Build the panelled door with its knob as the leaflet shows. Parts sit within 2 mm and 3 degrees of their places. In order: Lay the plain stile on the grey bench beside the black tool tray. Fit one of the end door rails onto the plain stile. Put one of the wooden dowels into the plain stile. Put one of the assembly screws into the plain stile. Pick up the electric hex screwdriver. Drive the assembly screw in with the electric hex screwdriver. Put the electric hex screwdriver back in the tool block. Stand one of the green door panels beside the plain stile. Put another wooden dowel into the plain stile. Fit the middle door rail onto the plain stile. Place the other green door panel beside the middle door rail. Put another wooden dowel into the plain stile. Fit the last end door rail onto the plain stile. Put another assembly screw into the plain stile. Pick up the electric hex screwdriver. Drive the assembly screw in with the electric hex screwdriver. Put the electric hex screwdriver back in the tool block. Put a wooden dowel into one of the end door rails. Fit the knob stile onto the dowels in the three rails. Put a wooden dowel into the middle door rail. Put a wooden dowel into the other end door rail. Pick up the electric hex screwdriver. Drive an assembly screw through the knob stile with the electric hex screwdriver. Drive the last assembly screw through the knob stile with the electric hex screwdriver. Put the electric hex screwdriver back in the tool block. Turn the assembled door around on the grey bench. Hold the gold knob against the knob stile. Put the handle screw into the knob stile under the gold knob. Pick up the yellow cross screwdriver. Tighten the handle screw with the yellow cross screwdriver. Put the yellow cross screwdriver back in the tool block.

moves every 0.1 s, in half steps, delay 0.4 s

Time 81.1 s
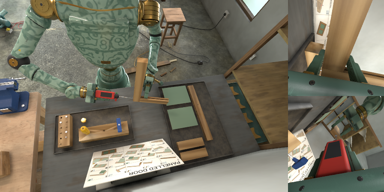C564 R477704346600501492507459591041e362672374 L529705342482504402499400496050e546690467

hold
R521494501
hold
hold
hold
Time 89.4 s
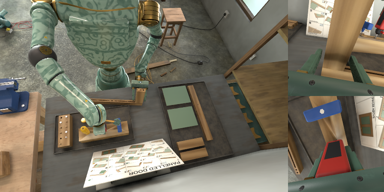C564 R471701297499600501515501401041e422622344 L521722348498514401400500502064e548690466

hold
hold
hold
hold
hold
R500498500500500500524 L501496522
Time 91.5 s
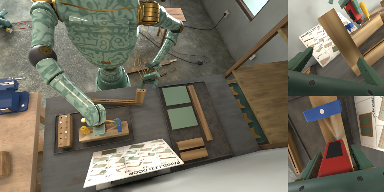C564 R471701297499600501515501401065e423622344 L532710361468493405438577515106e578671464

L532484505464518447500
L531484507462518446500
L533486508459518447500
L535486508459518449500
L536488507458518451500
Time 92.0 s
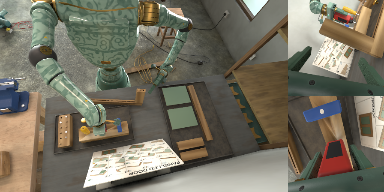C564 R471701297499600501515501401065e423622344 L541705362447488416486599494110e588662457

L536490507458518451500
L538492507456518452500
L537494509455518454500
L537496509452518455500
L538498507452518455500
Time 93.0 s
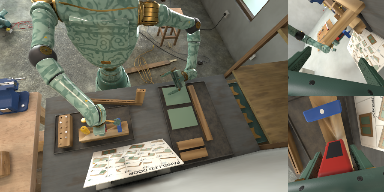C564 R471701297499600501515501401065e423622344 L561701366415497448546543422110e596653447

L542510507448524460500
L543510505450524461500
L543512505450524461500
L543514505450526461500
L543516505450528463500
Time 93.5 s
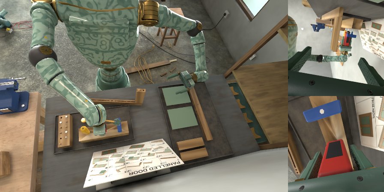C564 R471701297499600500515501401065e423622344 L572703368407512464534487407110e598653441

L545518504450528461500
L545522504452528462500
L546524502452530462500
L547524500454532462500
L547526500455534460500
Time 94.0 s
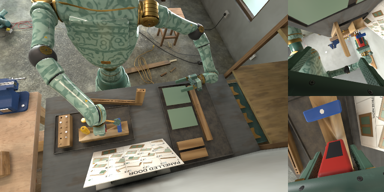C564 R471701297499600500515501401065e423622344 L584707369408531477499440420110e599652433

L547528500457534459500
L545528499461532461500
L541526498465530466500
L529518497475522476500
L516510497486512485500
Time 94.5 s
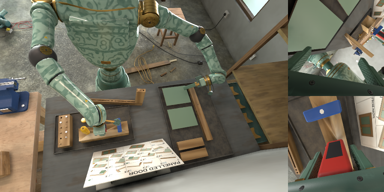C564 R471701297499600501515501401065e423622344 L596713370417554485456421458110e600651428

L506504500494504492500
hold
L499500502500500500500
hold
hold
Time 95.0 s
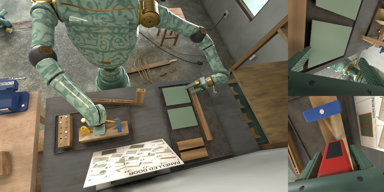C564 R471701297499600501515501401065e423622344 L604718369429569486432428487110e600650426

R499478502 L499512497
R499454502 L498524495499498502500
R500438500 L490522492498496512500
R499434502 L479510493496498524500
R497432501 L469498493493500536500
R496432501 L460490492491500542500
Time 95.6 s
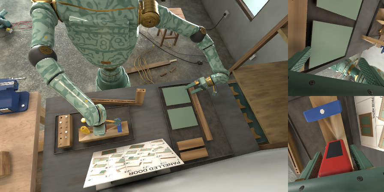C564 R471699297499600501515501401065e422621344 L604720369429569486432428487110e600651426

R491434501501500496500 L457490491491500537500
R479438505501500490460 L455494490494500530500
R443454509502502475460 L454496492496500516500
R411474517504504459471 L452496491498500506500
R394502524502508452500 L451496493
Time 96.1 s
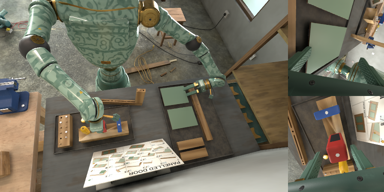C564 R471682297499600500515500401065e420611345 L598721367415550483451413490110e595660417

R393530525502510452500 L452496491500500500500
R400554524503510456500 L457498491
R407568522503510461500 L458500491e496510528
R414578520502512465500e396576552 L462500493
R419586518503512467500e417572555 L470500496
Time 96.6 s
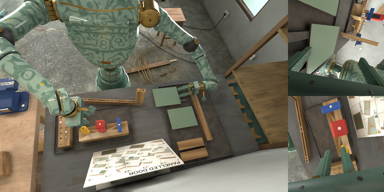C564 R455673301525597501512498401022e388606347 L586721364409537481463407493110e594663421

R426592516502510471500e438576550
R432598512502508475500 L497502501
R443594509503506480500 L506500500
R455584507504504484500 L508498501
R471560504501504490500
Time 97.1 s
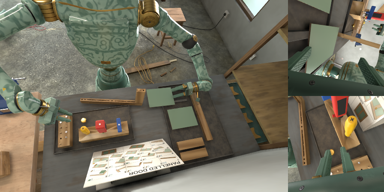C564 R431691306557582499501497400022e356624359 L576720362409537481463407493110e593665427

R484536503500502494500 L499500502
R493516502 L489500500
L478500496
L470498494
L470498496500500500470
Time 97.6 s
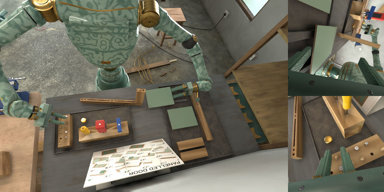C564 R418714309570571497496500400022e349642367 L576720362409537481463407493110e593665427

L480500497
hold
hold
L502498501500500500470
hold
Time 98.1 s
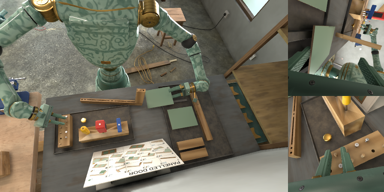C564 R417716309571570497496500400022e349643368 L571720361409537481463407493110e593666429

hold
hold
L499500502500500500470
hold
L500498500
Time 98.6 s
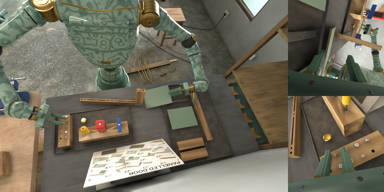C564 R417716309571571497496500400022e349643368 L570720361409537481463407493050e593666429

hold
L500498500500500500480
hold
hold
hold
hold
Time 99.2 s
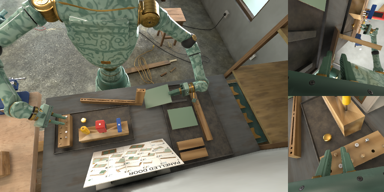C564 R417716309571571497496500400022e349643368 L570720361409537481463407493020e593666429

hold
R507510505 L499480502
R514520509 L499458502
R510524508502502501500 L499442504502502501500
R503522503500502500478 L497436508503508499500
R502514501500500500500 L488438528505526491500
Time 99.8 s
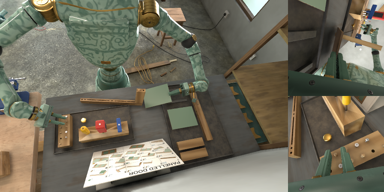C564 R417716309571571497496500400022e349643367 L570720361409538481463407493003e593666429

R500504500 L473440546507544486500
L446438549504556484500e522436487
L422438544496558488500e514456479
L403442533490556492500e506482479
L396446522484550496500
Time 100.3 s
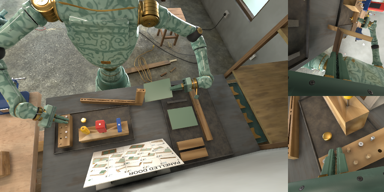C564 R419721310571571497495500400006e351646367 L569705365410542493458409495003e598655432

L392452512477546498500
L390458505475544498500
L389462496472540496500
L390466488468540495500
L390470482462540493500
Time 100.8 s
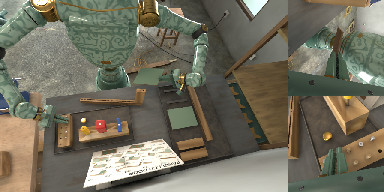C564 R419721310571571497495500400006e351646367 L546690373421553531453415524003e601646427

L390474475459540490500
L394478470457540484500
L400482464454540479500
L417488460454538473500
L431494456456536469500
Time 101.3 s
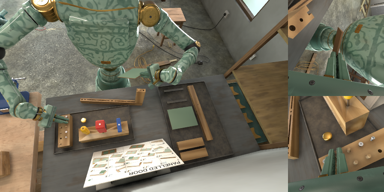C564 R419721310571571497495500400006e351646367 L518682371439568541464431563003e593660409

L448498456456536467500
L463500455458534464500e433436414
L481502459464530464500
L489504464471526468500
L496504475480518478500e473444469
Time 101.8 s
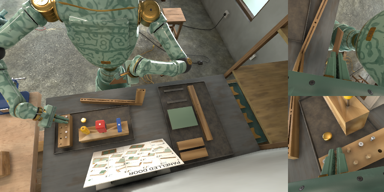C564 R419721310571571497495500400006e351646367 L495679361471593525481469593003e575658376

L499502485488510485500e485458482
L500498494494504494500e494478492
hold
hold
hold
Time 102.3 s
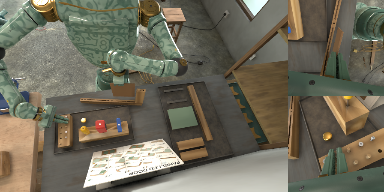C564 R419721310571570497495500400006e351646367 L491680352501600502499498600003e562642359

R500480500
R500458500
R502442501502502501500
R504436506507504498500 L501500503
R518430515525516496500e492460497
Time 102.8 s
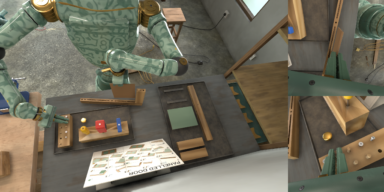C564 R419721310571571497495500400006e351646367 L491680351503600500500500600003e561639358

R536426524544528497500
R554428534554534496500
R568432541556536497500
R577440545557538495500 L500498500
R584446545558538493500
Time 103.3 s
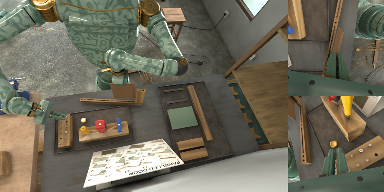C564 R421705312571570499487512402006e347638368 L491680352503600500500500600003e561639359

R584454543558536491500
R581458540559534489500e523492478
R576462536558532487500e519498481
R568466529552528485500e519506483
R550476520541520487500
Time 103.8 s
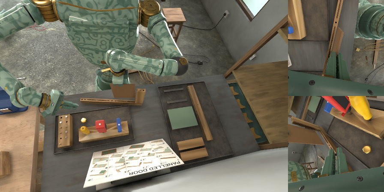C564 R440689322576564510459559430006e349630365 L492680351503600500500500600003e561639359

R529484513527514490500
R513492507513508494500
hold
hold
L497490497
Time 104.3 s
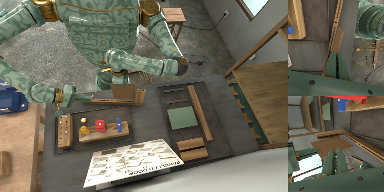C564 R457681329585550516455585474006e355629360 L492680351503600500500500600003e561639358

L494482492
L493476485499500502500
L495476483
L502484488
L510496495
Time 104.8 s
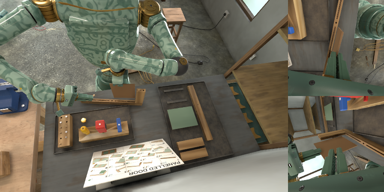C564 R458680330587548516456587478006e355631360 L491678350503600500500500600003e560638358

L513504498
L508508501
L504512501
L501516503
L501520504
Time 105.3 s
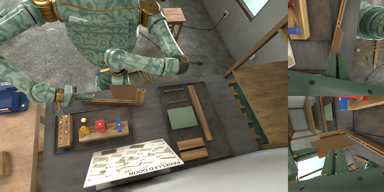C564 R458680330587548516456587478006e355631360 L492675348502600500500500600003e561635358

L502522505
L503522503
L501520503
L504514501
L506506500
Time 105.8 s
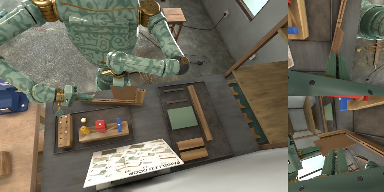C564 R458680330586548516456587478006e355631360 L492680348502600500500500600003e562638359

L509502499499500502500
L511500500499500504500
L515502501501500504500
L516502502500500506500
L513504500500500506500
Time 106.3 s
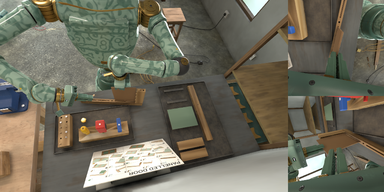C564 R458680330587548516456587478006e355631360 L494684348502600500500500600003e563640360

L508504503501500504500
L504504501501500503500
hold
hold
hold
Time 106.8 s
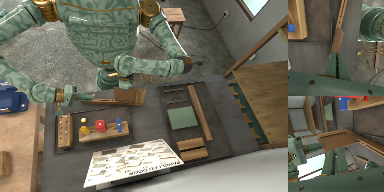C564 R458680330586548516456587478006e355631360 L497685348495600499500501600003e569643364

L499500502
L499504502
L499506502
L500504500498500499500
L500504500499500497500
L499502502499500496500
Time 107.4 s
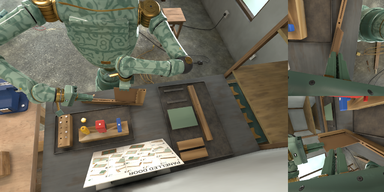C564 R458680330586548516456587478006e355631360 L497685348495600500500500600003e570643365

L499504502
L500504500
L502504501
L502504501499500502500
L502506501
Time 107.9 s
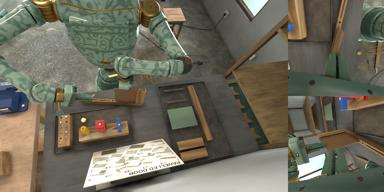C564 R458680330586548516456587478006e355631360 L497687348497600499500501600003e569644364

L502510501
R502500501
L500500500
L502500501
R500498500
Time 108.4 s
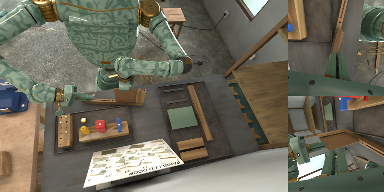C564 R458680330587548516456587478006e355631360 L497687348496600499500501600003e569644365

hold
hold
hold
hold
L502500501500500500517
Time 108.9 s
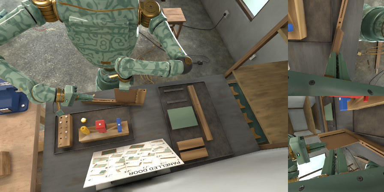C564 R458680330587548516456587478006e355631360 L497687348496600499500501600003e569644365

hold
hold
hold
hold
hold
R500502511491492497500 L499484502
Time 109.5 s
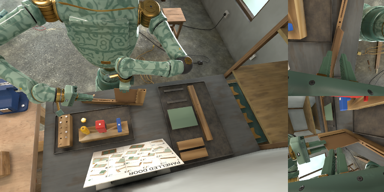C564 R458680330586548516456587478006e355631360 L497688348496600499500501600020e570644365

R498508523479484494500 L499470502
R497514539465474492500 L500454500
R497518550453466488500 L500448500
R499520555447462487500 L503456499
R499522555447462487500 L503470499
R502524554446462489500 L503484499
R500526553446462491500
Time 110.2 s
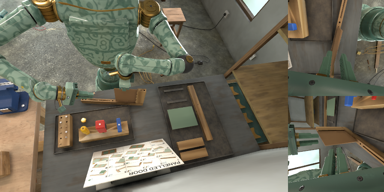C564 R458682336586547519465583456006e353633361 L497681348496600499500501600020e569641364

R501530551446462491500
R503532552446462491500
R505536551443464492500e503504499
R508542548442466496500
R518552545442468501500
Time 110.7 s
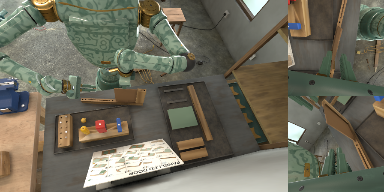C564 R458689350583550525495551414006e351639365 L498675347496600499500501600020e569636363

R527560537446474504500
R538560518459488507500
R544556501478504509500e557516461
R550554492488514510500e545564486
R557550478500528511500e538598507
